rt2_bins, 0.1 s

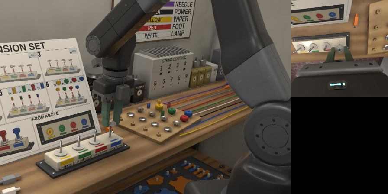R 425 253 85, 0 0 -100, 53 -85 0, 29. Base. Camera -448 431 492, 90 -28 -34, -25 -96 11

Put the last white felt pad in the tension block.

0 128 128 126 128 128 128 217 128 128 128
